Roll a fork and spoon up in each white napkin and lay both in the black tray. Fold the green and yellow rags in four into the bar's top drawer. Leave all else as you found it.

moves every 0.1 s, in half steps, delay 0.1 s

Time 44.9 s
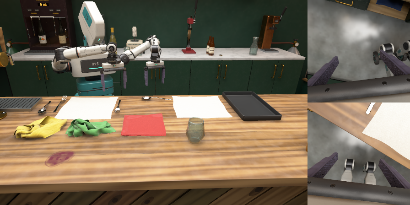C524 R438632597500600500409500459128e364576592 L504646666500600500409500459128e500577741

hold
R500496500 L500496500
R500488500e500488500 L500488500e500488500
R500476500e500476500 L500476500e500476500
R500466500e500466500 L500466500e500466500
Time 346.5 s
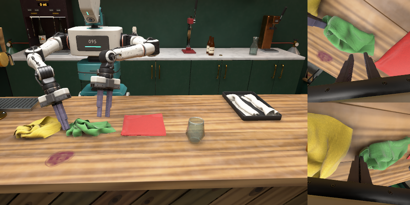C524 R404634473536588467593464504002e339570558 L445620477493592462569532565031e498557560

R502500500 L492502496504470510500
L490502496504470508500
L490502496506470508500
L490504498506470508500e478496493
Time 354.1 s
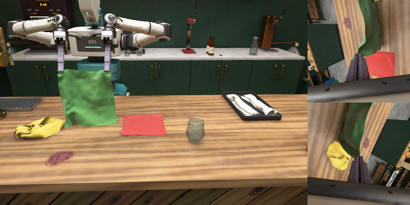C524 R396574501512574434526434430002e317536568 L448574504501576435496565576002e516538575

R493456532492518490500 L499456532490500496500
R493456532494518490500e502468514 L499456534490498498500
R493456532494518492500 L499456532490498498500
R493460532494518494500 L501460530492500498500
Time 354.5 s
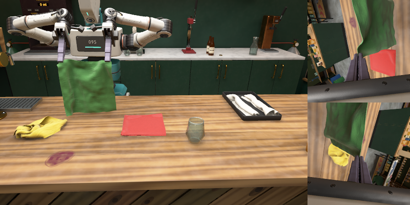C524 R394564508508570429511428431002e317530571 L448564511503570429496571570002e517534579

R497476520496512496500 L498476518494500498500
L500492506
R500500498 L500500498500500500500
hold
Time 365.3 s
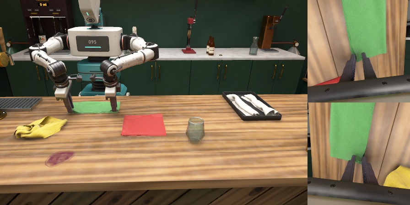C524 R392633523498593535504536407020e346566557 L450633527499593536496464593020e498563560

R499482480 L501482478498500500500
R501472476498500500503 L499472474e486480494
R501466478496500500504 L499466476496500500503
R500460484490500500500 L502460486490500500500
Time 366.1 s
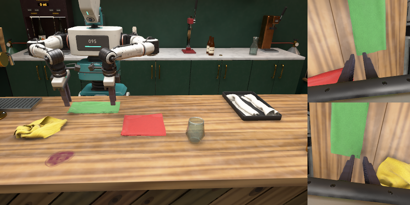C524 R392620518499597525504525403026e344558557 L450620520499597525496475597025e499556561

R492476508494500500500 L518484510492500500503e530486517
R490480510496500500500 L532490513494500500500e541496523
R484484514496500500500 L546492517494500500504e547492529
R476484517496500500500 L561492520494500500500
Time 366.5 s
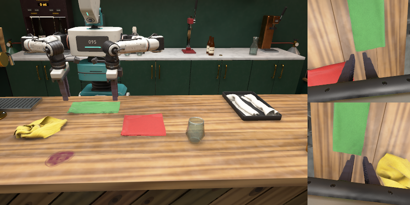C524 R390614519499598518504518402026e336553558 L454616522499598517496483598025e507553565

R472484519496500500503 L573492524494500500500
R471486521 L583492528494500500500
R469488521498500498500 L589494530494500498500
R467488521496500498500 L593494532494500498500
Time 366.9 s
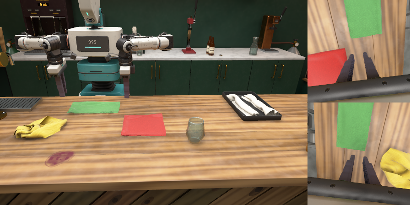C524 R385611523499599515504515401026e327552560 L470614528499599512496488599029e521552575

R465490523496500500500 L595494533496500500503
R465490523496500502500 L599496535496500500500
R467490523496500500500 L599496535494500498500e548508579
R469490521 L593496536494500498500e540508577
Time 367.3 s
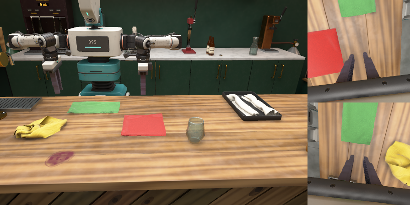C524 R377609528499599511504511401029e317551564 L491613535499600507495493600029e534555592

R471492521498500500500 L587498536494500498500e534512577
R475494521496500500500 L581500536494500498500e528514575
R476492519496500500500 L575500536494500498500e522514569
R478492519498500500500 L569500538494500496500e516514568
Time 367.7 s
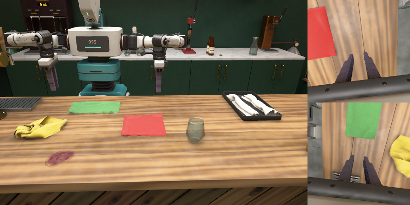C524 R371607533500600508504508400029e308550568 L511613543500600501495499600032e542557609

R480494519498500500500 L567502536492500494500
R480494519e478490517 L565506538492498494500
R483492520498500500500 L567508540492498494500
R483494520 L569510542492500494500
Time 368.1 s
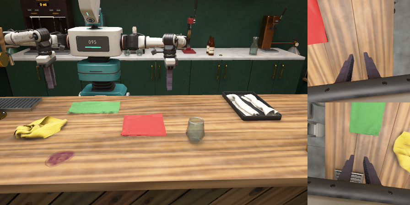C524 R366605537500600506504506400029e303549572 L526613552503600495495505600032e545561625

R483494520498500500500 L567512544492500494500
R483494520498500500500 L565514546490500494500
R484494518498500500500 L563514548490498494500e488522574
R486494516498500500500 L557516550492498494500e484524572
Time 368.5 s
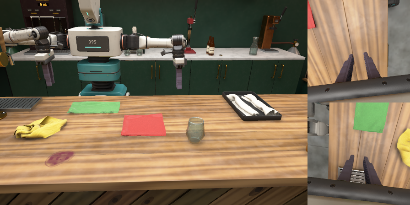C524 R362604542500600504504504400029e298549576 L541616561507599488495512599032e544565642

R486496516498500500500 L551518549492500492503e480522571
R488496514498500500500 L543520549492500492500
R490498510498500500500 L535520549492498494500
R494498506498500500500 L527522549490498494500
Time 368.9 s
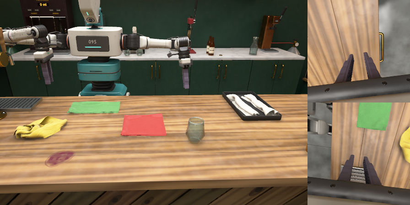C524 R359603545500600502504502400029e294548580 L552620572512598481496519598035e540569658

R496498504498500500500 L517522550490500494500
L509524552488498494500e452528573
L505528556484496492500e436536582
L504534562482496492500e418536590
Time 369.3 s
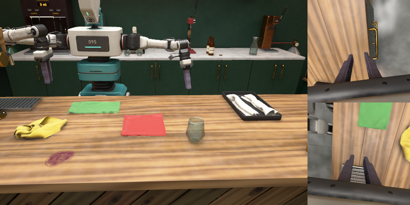C524 R358602546500600500504500400029e293548581 L557625584516595473495528596035e531574674

L502536562482498492500e418488586
L501528542488500494500e452402563
L501516524494500496500e487340524
L500510514494498498500e500340490
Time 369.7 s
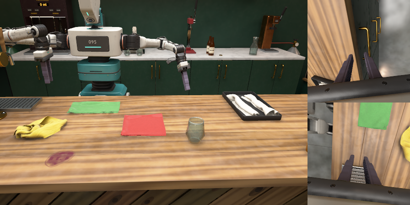C524 R358602546500600500504500400029e293549581 L557632596522590462496540592035e516568692

L500510512494498498500e501368472
L500512514494498498500e501388464
L500512514e501418466
L500510514496500498500e497450476
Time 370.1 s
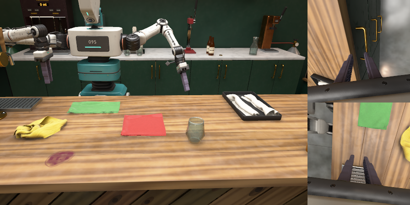C524 R358602546500600500504500400029e293548581 L558634599524588459495544590035e516538687

L502514514492500496500e496472488
L503528520488498494500e496494502
L503538520484496492500e498520512
L500542510484498494500e499546524
